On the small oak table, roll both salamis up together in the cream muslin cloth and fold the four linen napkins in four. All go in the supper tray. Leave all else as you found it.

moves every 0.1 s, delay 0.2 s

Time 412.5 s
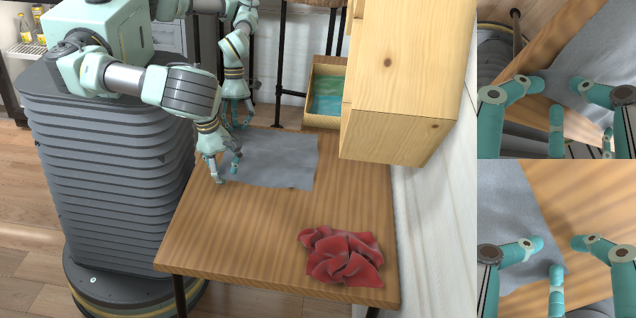C538 R488709498524597495407521469037t500474647i523513646m477513647e474613443 L497709557504595468591483462033t500525646i521488647m479488647e503648645

hold
R498498500 L499497499
R498494500 L499494499
R498491500m496505501 L499490499
R500489500t500499500i501500500m496503500 L501489500500501500500t500501500i504497500m499499500
R508491498500500499500m501498499 L509490500503503496500i500501499
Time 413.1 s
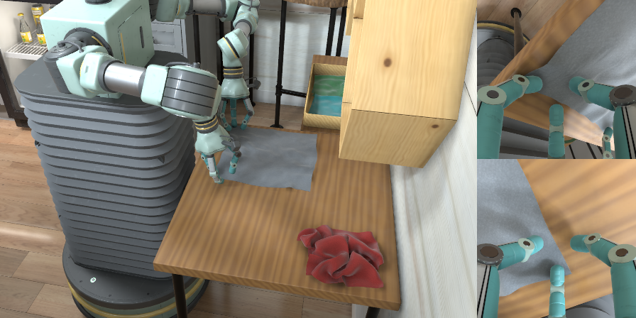C538 R487708499523597495407521469039t500474647i523513646m475516648e474613443 L497708557504595468591484462035t500525646i523485648m479488647e504648645

R516494495500500497500t500498500i502501500m502497499e497493499 L519494501507506492500t500502500m498499500
R522497493t500498500i501501500 L526497501510508489500t500502500i499502499
R524498492499499496500t500498500i502501500m501498499 L530498501511508487500t500503500i500501499m498499500
R525498491499500496500t500498500 L530498501511508487500m498499500
R525498492499500496500t500498500i502501500m499500499 L530497501511509487500t500502500i502500500m498499500
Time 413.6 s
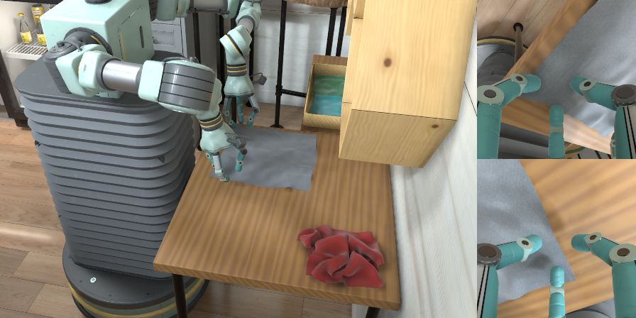C538 R492706497526597494408523469041t500472647i524514646m475515647e473610442 L503706557510596474587479455039t500527646i524485647m477487647e506644642

R525498492499500496500 L529498501511509487500m498499500
R525497492499500496500t500498500i502501500m498501500 L530498501511509487500t500502500i502499500m498499500
R524498492499500496500i501501500 L530498502511508487500m498499500
R523498492500500496500 L528498502511508488500
R516501494 L520501501508506491500
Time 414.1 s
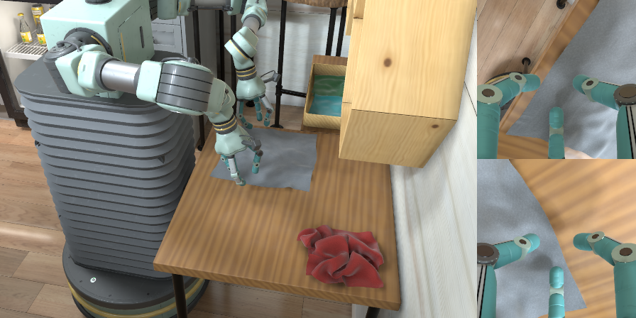C538 R503705493531595493409527468045t500470647i526515646m474515646e472610441 L516705558525596487576472441044t500530646i526485647m474485647e510637634

R509503497 L510503500
R502505499 L503506500
R499505500 L499506500
R499506501 L498507501
R499506501 L498506500
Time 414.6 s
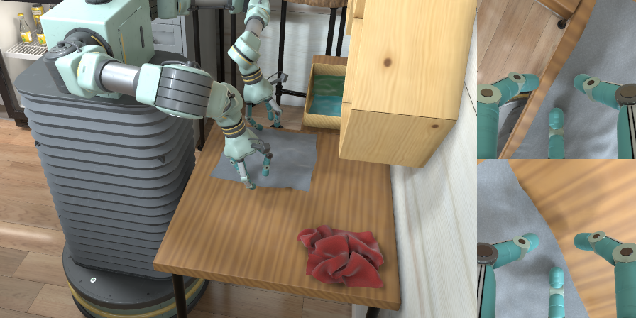C538 R509707491533594493410530469046t500469647i527516647m474515646e472611440 L523707558533594493569471434045t500531646i527485647m473484647e512633630

R499504500 L499504500
Re502500503 L500501500
R502500499 L502500500
R505500499 L505500499
R508500499 L508500499
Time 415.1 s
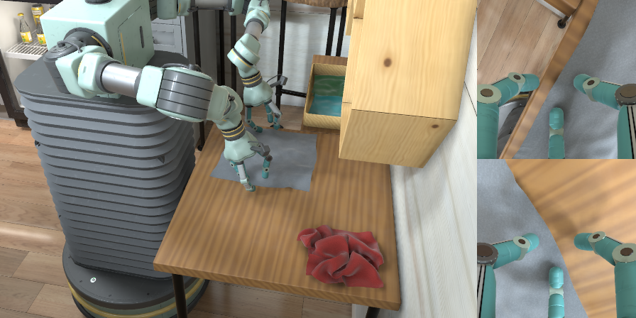C538 R509708492533594493410530469045t500469647i527516647m474514646e472613441 L523709558533594493569470434045t500531646i527485647m474485646e512635629

R509500499m499502501 L509500498
R509500498 L509500498m498499501
R508500498m498502501 L508500498
R508500498 L508500498
R509500498 L509500498m498498501
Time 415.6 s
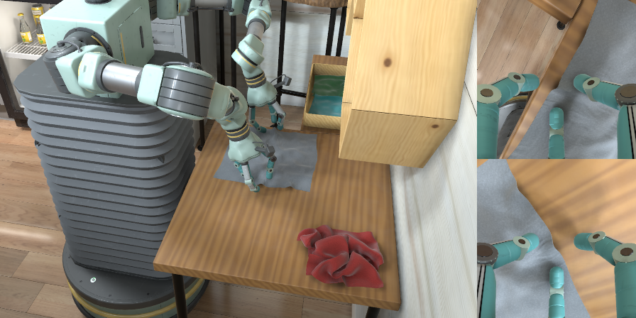C538 R512709491533594493410529469045t500469647i527516647m474515646e473612441 L526709558533594493569471434045t500531646i527485647m474485646e512635629

R509500499m497501501 L509500498
R509500499m497501502 L509500499m497498501
R506500499
L503500500
hold
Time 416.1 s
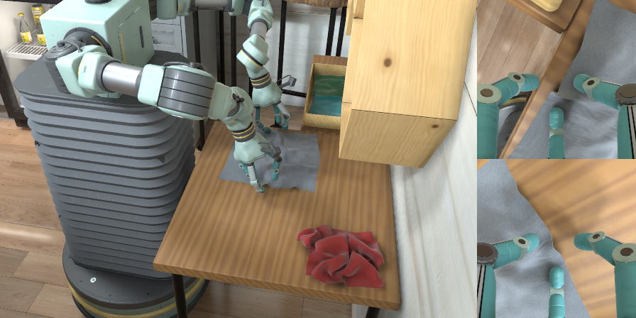C538 R515708490533594493410530469046t500469647i527516647m474515646e473612441 L529709557533594493569471434045t500531646i527485647m474485646e512635629

Rm497502501 L500500500
hold
Rm496501501 Lm497498502
R501501499499500502500m496501501 L500501500501500501500
R501502499500500505500 L501501500501500505500
R502503499501500509500e503506503 L502502500502500509500
R502503500502500511500 L502503500502500511500
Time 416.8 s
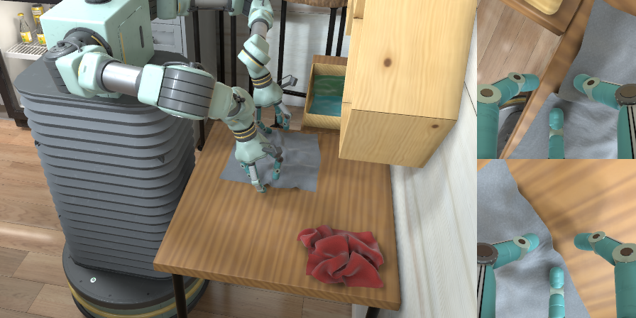C538 R516708490533594493410529469046t500469647i527516647m473515647e473612442 L530709557533594493569471434045t500531646i527485647m473485647e512635629

R503503500502500512500e502510500 L502503500503500512500
R502503500502500512500 L502503500503500512500e503497491
R502504500502500512500m497502502 L502504500503500512500
R501504500502500512500 L501504500503500512500
R501504500502500511500 L501504500503500512500
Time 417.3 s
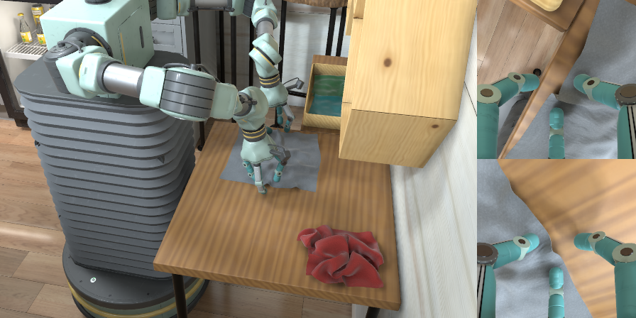C538 R517709490519598496406516469046t500469647i527516647m473515646e474614442 L531709557519598496572483433045t500531646i527485647m473485647e513634627

R501504500503500511500m497503502 L501504500503500512500
R501504500502500510500 L500503500502500510500
Lm497497501
hold
Rm496503501 Lm496497501
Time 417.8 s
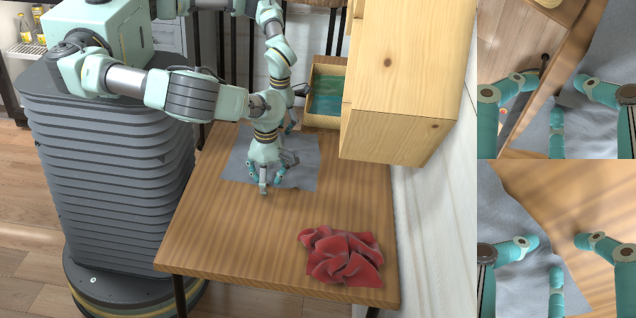C538 R517710490503600500405502470046t500469647i527516647m473515647e475616444 L531710556502600500574498433045t500531646i527485647m473485647e514634623

Rt500502499i498498499m502499499 L498501500t500498499i497502499m502501499
Rt500506498i493496498m507496498 Lt500495499i493504498m508504498
R498502501t500508498i490494497m510494497 L499501499t500499500i498501500m502501500
Lt500496499i495503498m505503498
Rt500505499i494497498m507496498 Lt500494499i493504498m507504498
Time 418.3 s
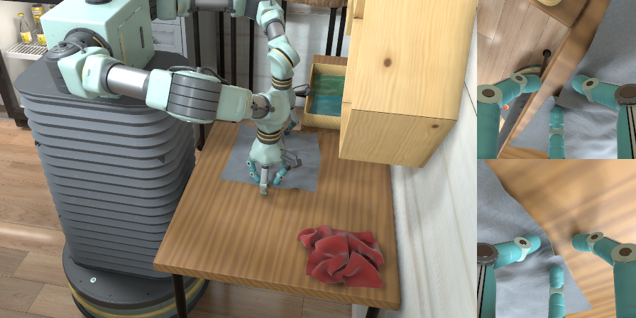C538 R517711490500600500405500470039t500472645i523513645m477514645e476616445 L531711556500600500574500433038t500528646i523487646m476486646e514634622

Rt500502500i498499500m502499500 Lt500496499i495503498m505503498
Ri501501501m500500501 Lt500499500i499501500m502501500
Rt500499501m498501501 Lt500504502i505497502m495497502
Rt500498501i503502501m497502501 L498499500t500505503m495497503
R499500501t500495502i504502502m496502502 Lt500502502i502498502m498499502
